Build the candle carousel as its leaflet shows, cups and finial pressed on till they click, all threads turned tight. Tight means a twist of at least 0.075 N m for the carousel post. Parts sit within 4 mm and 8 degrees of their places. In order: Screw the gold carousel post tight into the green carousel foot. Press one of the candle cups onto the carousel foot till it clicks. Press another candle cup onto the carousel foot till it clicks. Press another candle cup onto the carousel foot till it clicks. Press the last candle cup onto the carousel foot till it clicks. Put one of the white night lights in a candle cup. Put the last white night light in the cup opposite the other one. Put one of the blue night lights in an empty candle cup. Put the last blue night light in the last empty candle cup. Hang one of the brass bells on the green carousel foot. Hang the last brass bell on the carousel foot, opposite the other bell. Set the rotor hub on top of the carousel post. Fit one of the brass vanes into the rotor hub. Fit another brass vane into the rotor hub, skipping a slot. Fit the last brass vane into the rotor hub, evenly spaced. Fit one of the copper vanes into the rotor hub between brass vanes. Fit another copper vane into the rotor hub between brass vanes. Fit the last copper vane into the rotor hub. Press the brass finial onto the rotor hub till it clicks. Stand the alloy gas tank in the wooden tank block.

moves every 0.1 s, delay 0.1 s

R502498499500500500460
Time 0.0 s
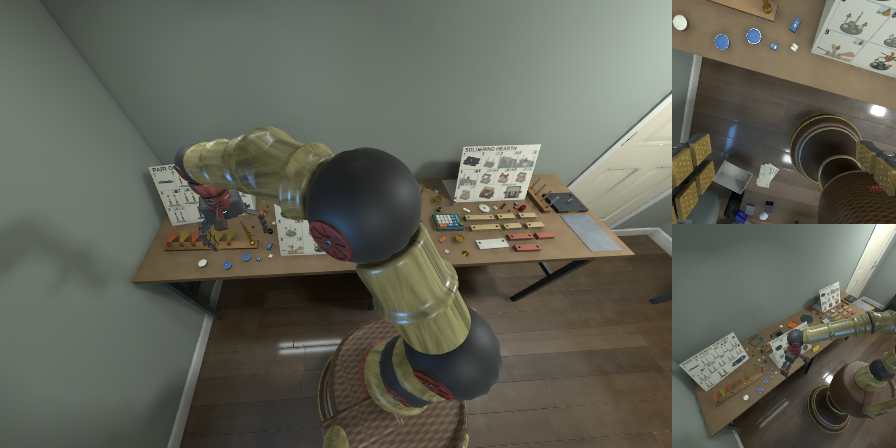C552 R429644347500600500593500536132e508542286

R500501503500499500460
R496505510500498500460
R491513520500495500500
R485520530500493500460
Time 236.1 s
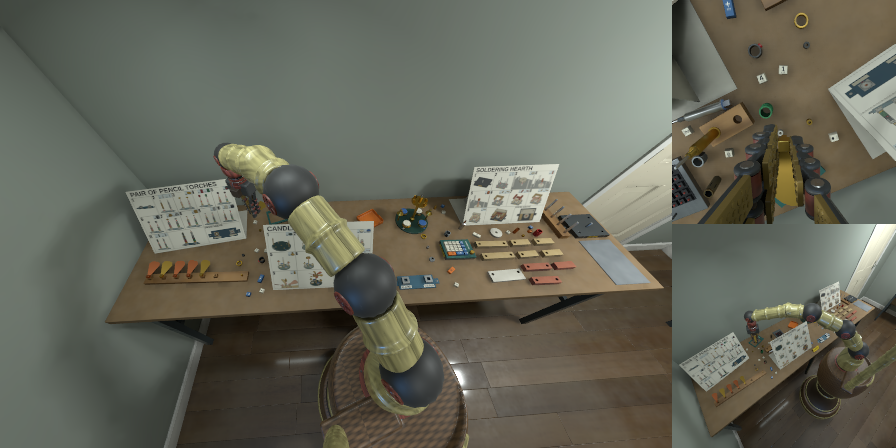C552 R416681409500600502407500537011e480580329

R564491518500511500500
R567492511500511500500
R567492508500511499500
R567492507500511499500
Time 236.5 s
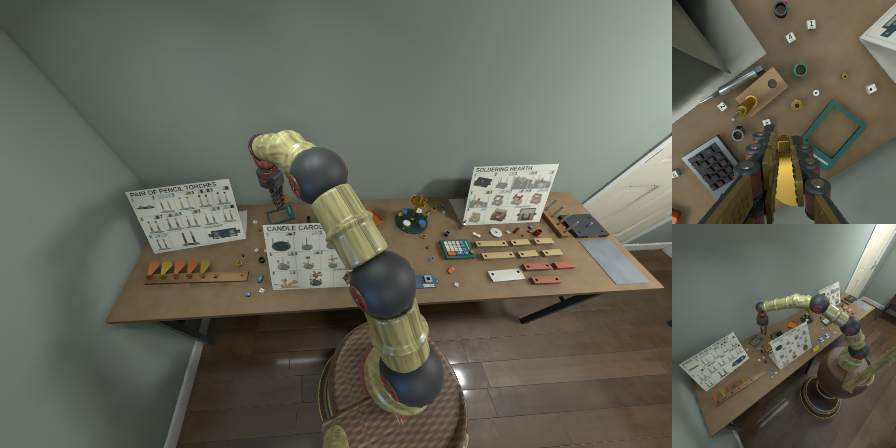C552 R443678417499600502414499551011e494572332

R566493507500511499500
R567494507499511499500
R567493508500511500500
R567492508500510500500
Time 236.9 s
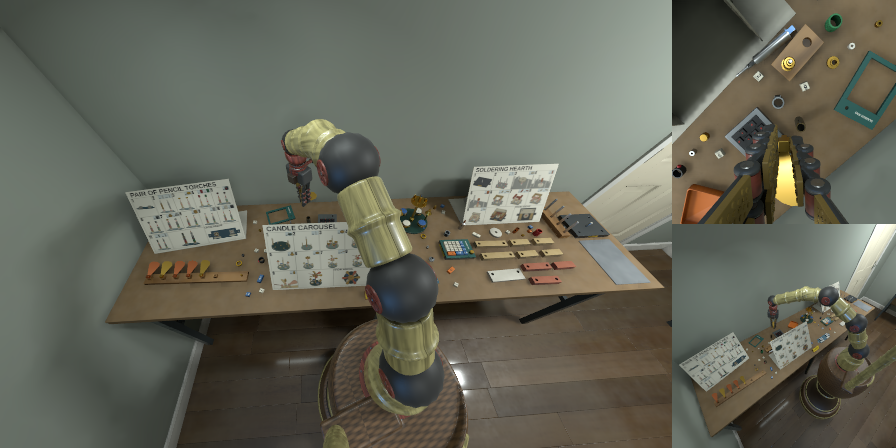C552 R470676420500600502424499564011e507564331

R567492507500510499500
R567492507500511499500
R567493507499511499500
R567493507499511500500
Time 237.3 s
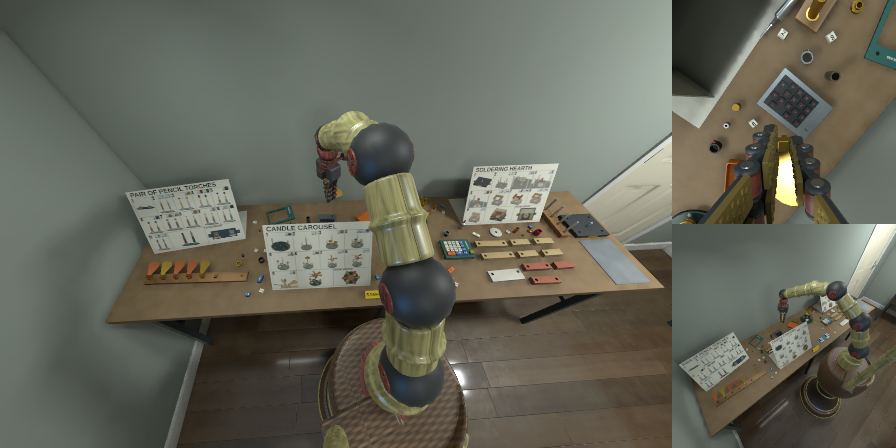C552 R497674423500600502434499576011e520559330

R567493508500511500500
R566493508500511499500
R566492507500511499500
R566492507500510499500
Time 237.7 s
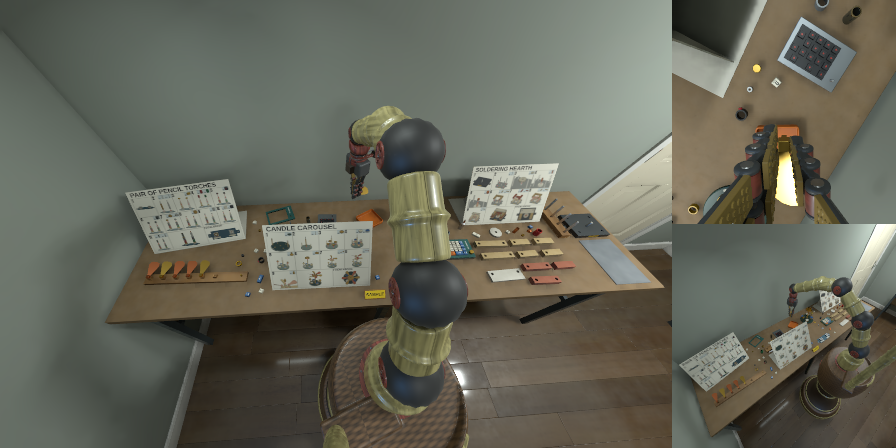C552 R525671427500600501447499585011e532558330

R566492507500510499500
R566493507500511499500
R565493507500511499500
R565493507500511499500
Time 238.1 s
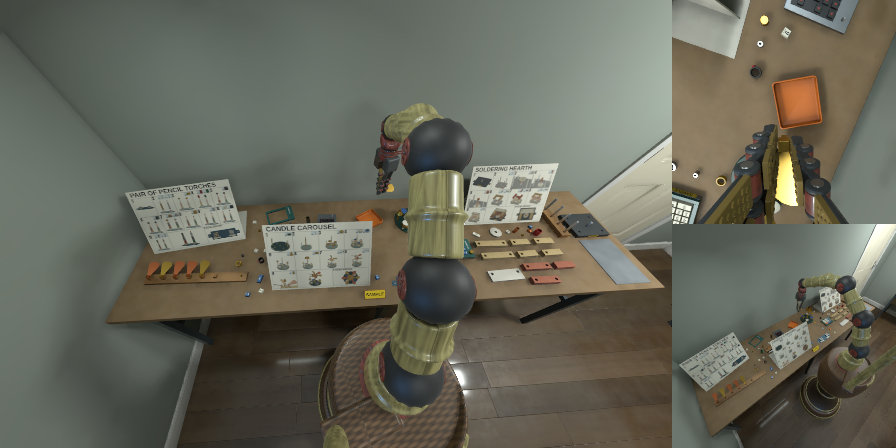C552 R552669430500600500461499592011e543559332

R565492507500511499500
R565493507500511500500
R565493507501511500500
R565493507501511499500
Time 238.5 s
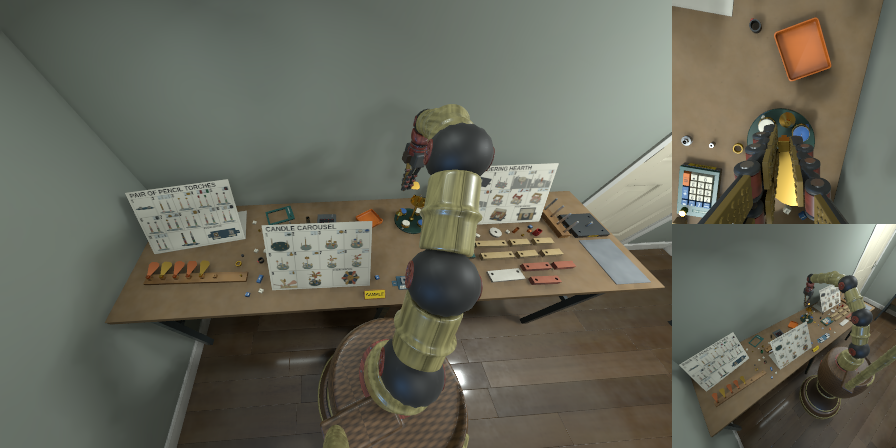C552 R580667433499600500476500597011e555563336

R560498506500510499500
R552509505500510499500
R537518503500509499500
R521522501501506499500
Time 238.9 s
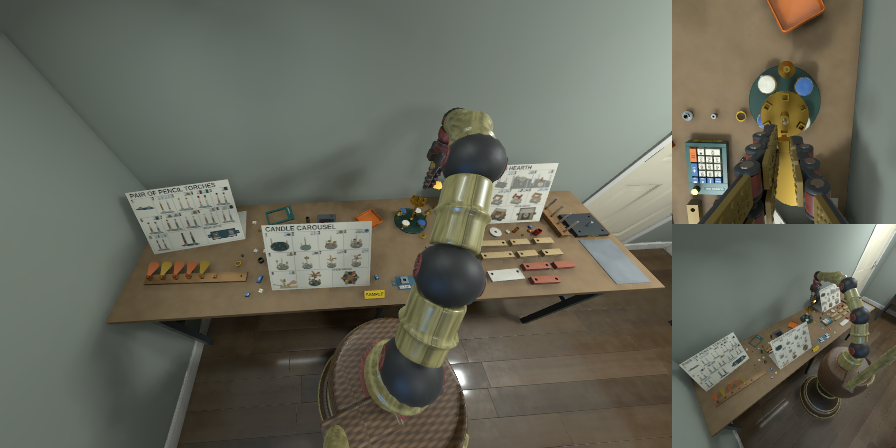C552 R604669436499600500491500600011e567570340

R507519500501503499500
R501514498500502499500
R499508498
R499505498
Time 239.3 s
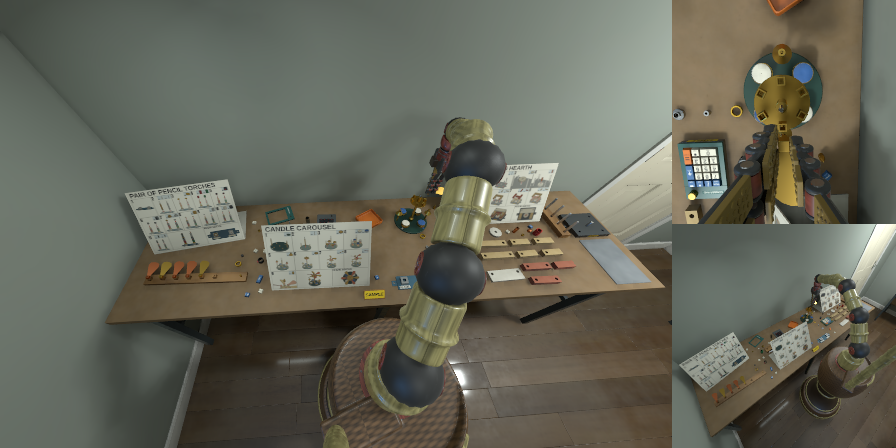C552 R607677436500600500496500600011e570575343

R500503498
hold
hold
hold
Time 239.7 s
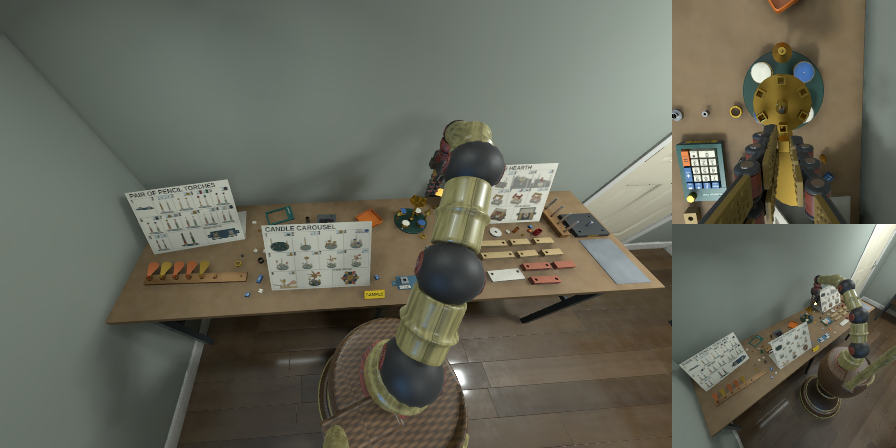C552 R608678436500600500496500600011e571576343

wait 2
R498498498
R497498498
hold
R498497498
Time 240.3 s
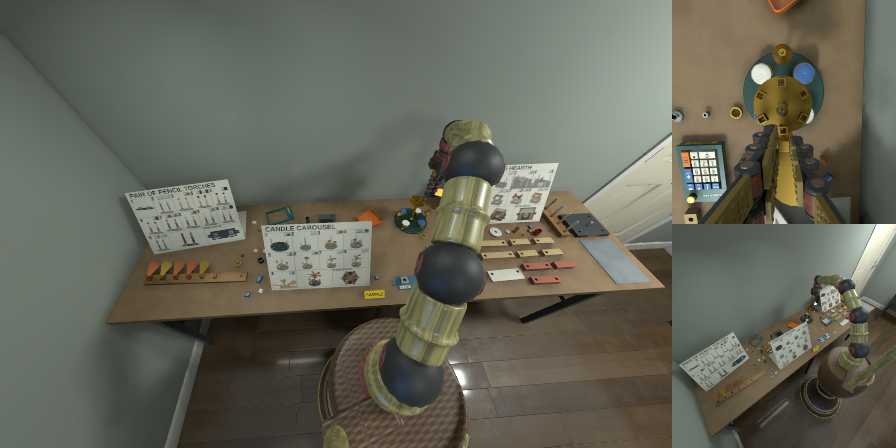C552 R607678436500600500496500600011e570576343

hold
hold
R500504498500502499500
R500509498500503498500
R499510498500502498500
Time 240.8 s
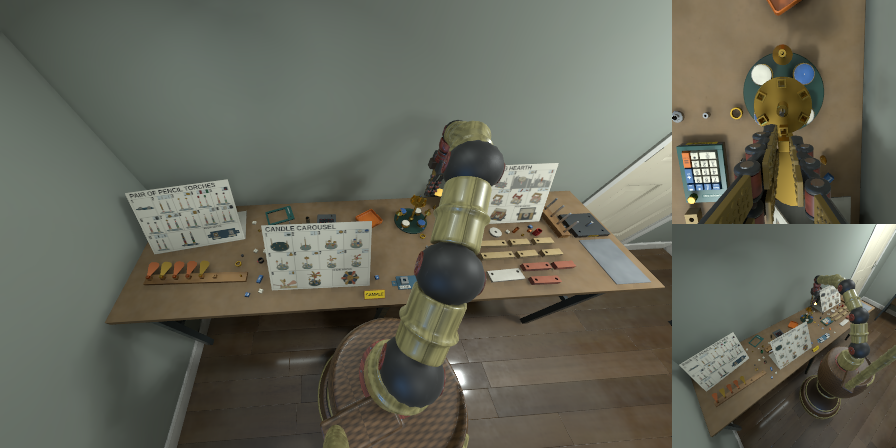C552 R607679436500600500497500600011e570576343

R499505499500501498500
hold
hold
R500498498
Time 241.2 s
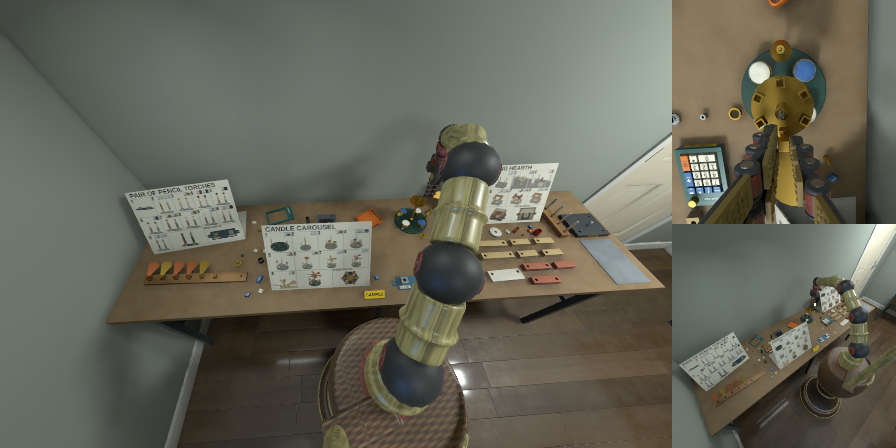C552 R607682436502600499499501600011e570577344

hold
hold
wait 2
R498498498500499500500
R498500498
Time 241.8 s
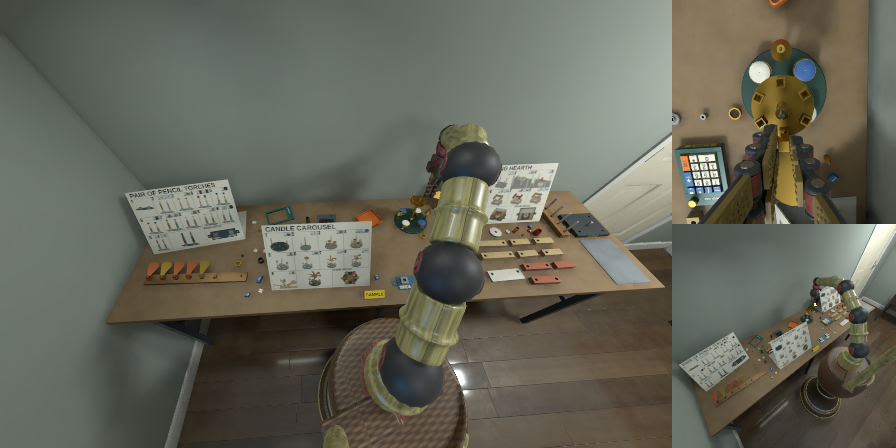C552 R607683436502600499499501600011e570577344

R499502498
R500503499
R500503499
R499504499
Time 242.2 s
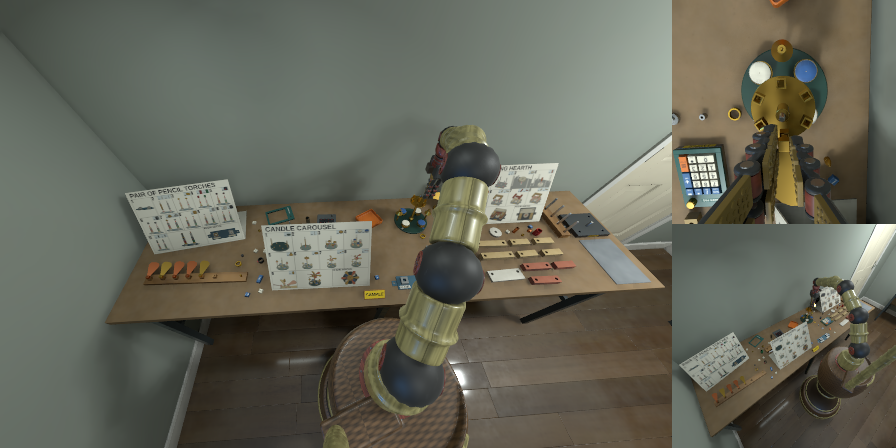C552 R607684436502600499498501600011e570577344

R499504498500500500500
R499503498
R499503498
R499503498
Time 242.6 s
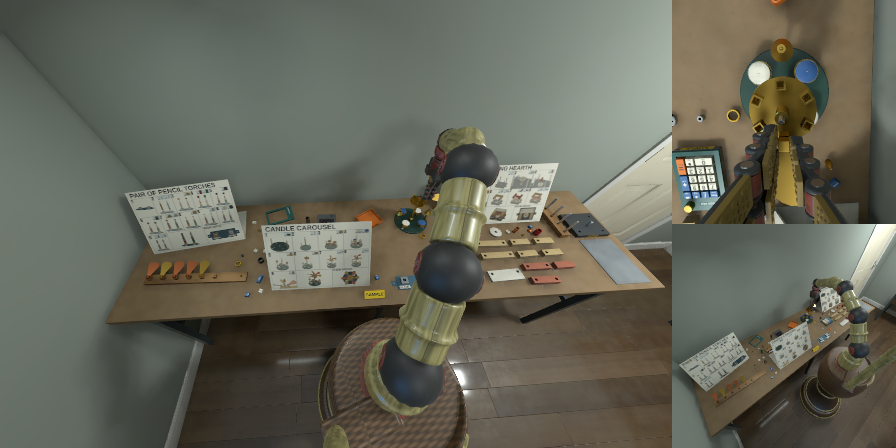C552 R607687436502600499498501600011e570579345

R499503498
R499503498
R499498499
hold
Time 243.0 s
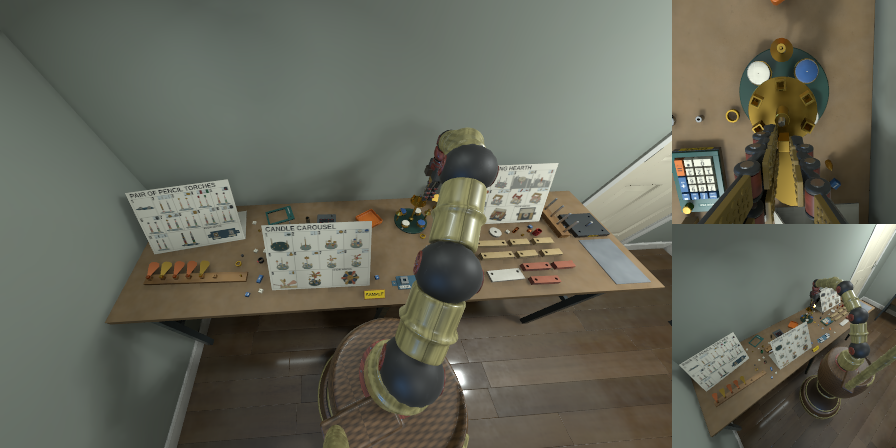C552 R607687436502600499498501600011e570579346

hold
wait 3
R499498498500500500510
R500498498500500500504
hold
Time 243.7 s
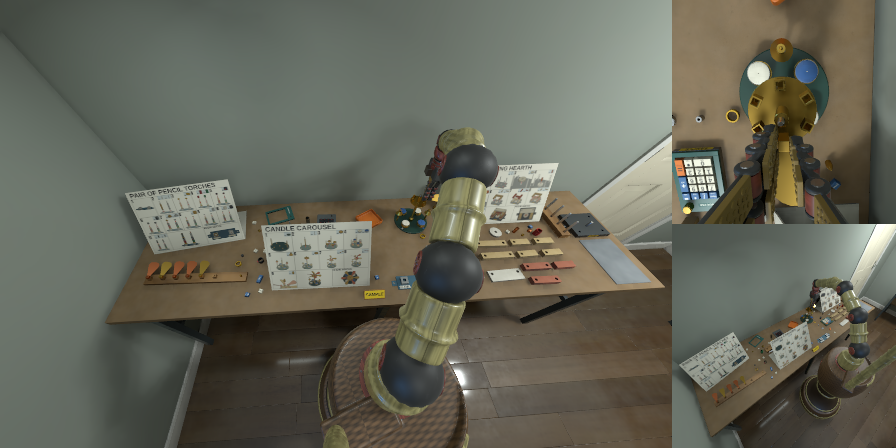C552 R607687436502600499498501600011e570579345

hold
R499498498
hold
R499495499
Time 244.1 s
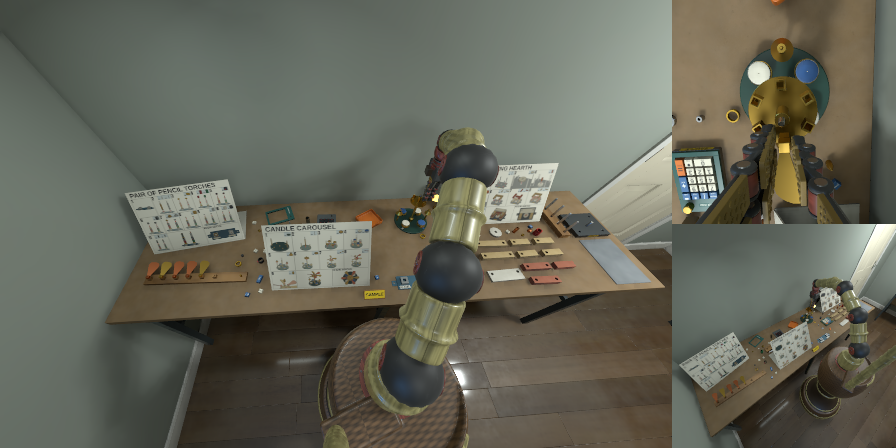C552 R607687436502600499498501600015e570579345

R499487499
R495479497500499500530
R480475494500496500500
R462478490500493500500
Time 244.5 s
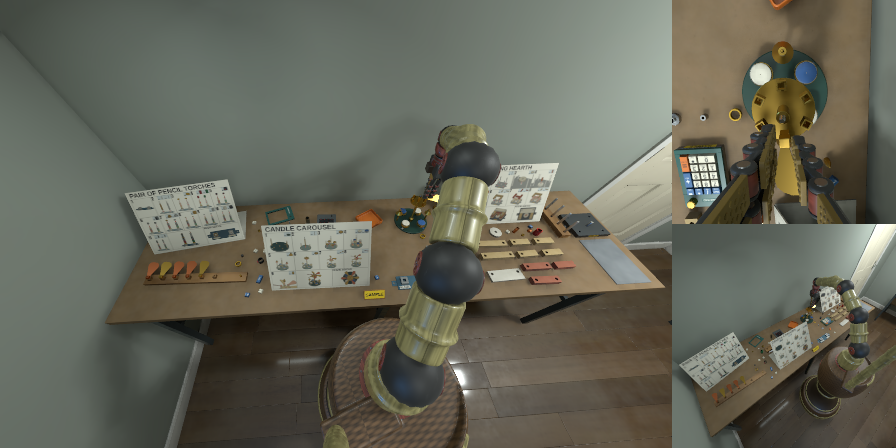C552 R605682435502600499497501600015e569577344

R445487487500491500500
R437495485500490500500
R435500485500489501500
R435499485500489501500
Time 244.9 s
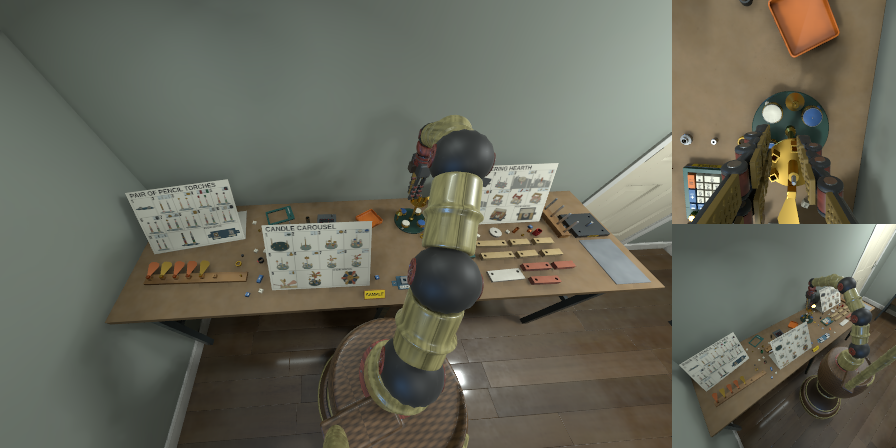C552 R583678431503600500484501599030e559567338

R435499484499489501500
R435499484499488501500
R435500485500488501500
R435500485500489501500
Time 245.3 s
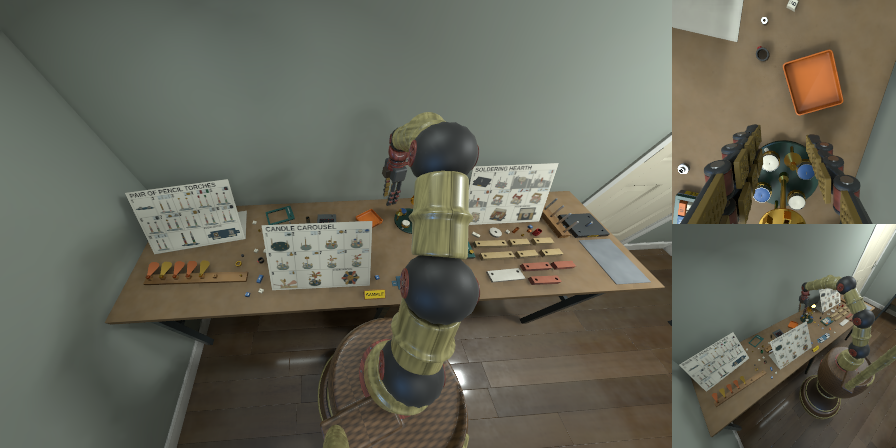C552 R556679425502600499468501595045e547561333

R435499485500489501500
R434499484500489501500
R434500484500489501500
R435499484500489501500
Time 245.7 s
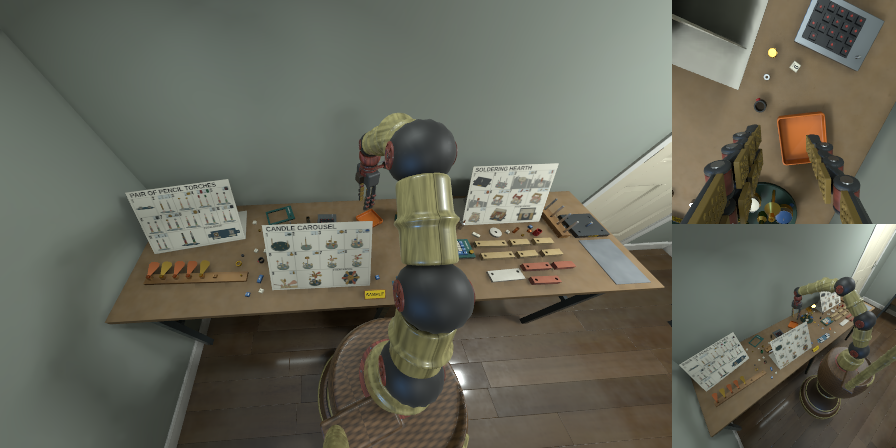C552 R529679419502600500453501588045e535557329

R435500485499488501500
R435500485499488501500
R435500485500489501500
R436499485500489502500
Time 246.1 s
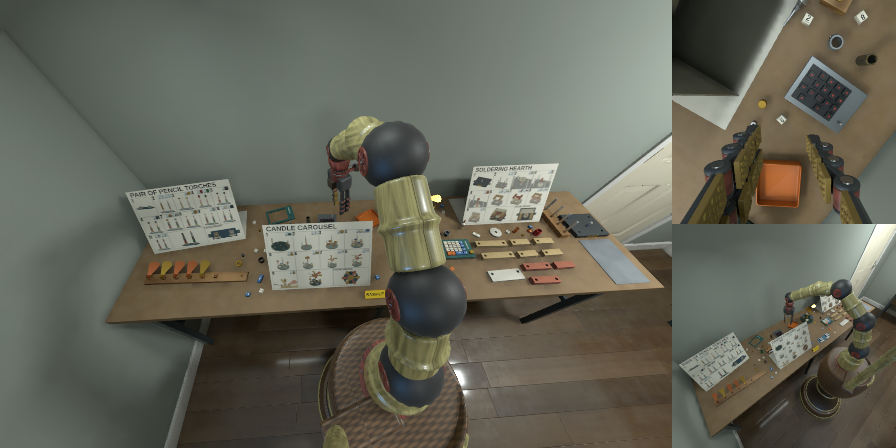C552 R502680414502600500439501579045e524557326

R436499485500489502500
R436500485500489501500
R436500485500489501500
R436500486500489501500
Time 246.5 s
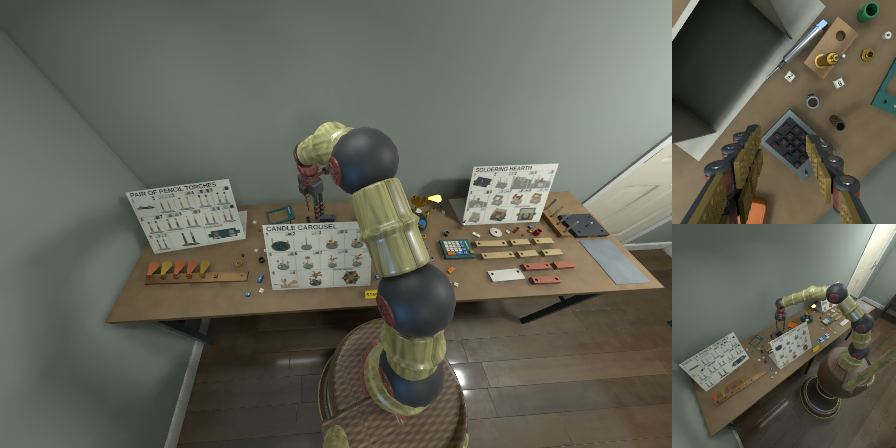C552 R475680408502600501427501568045e512558324

R436500486500488502500
R437500486500488502500
R437499485500489501500
R437499486500489501500
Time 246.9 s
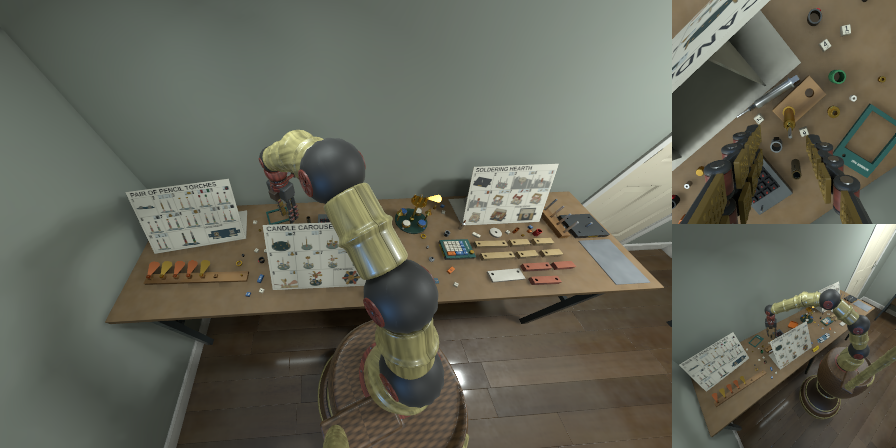C552 R448681402501600501416501555045e500562323

R436500485500489501500
R437500484500489502500
R439500480500488502500
R441499476500488501500
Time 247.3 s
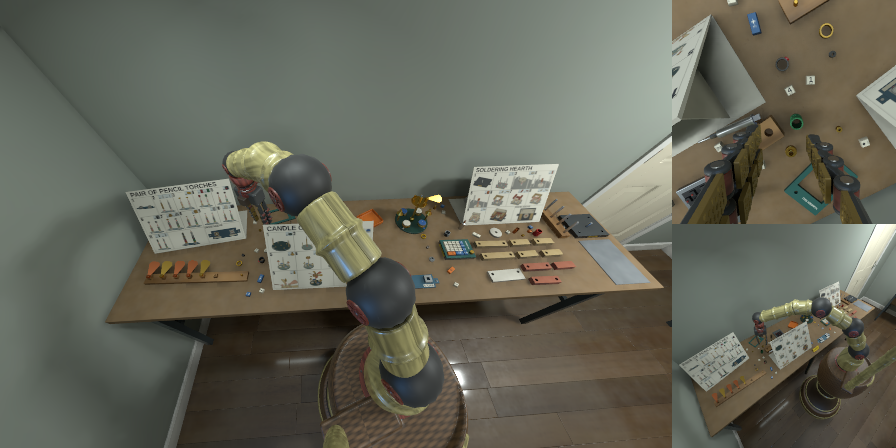C552 R421681396501600501409501541045e487569323

R443499470500489501500
R444499465500489501500
R446500463500489501500
R447500462500489501500
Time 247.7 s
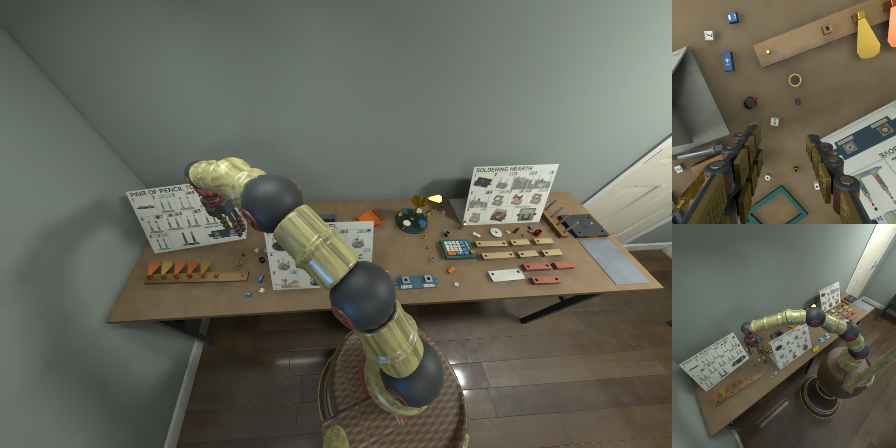C552 R396682383501600501403501525045e474576319

R448500462499489502500
R448500461499488501500
R448501462500488501500
R450508463500489501500
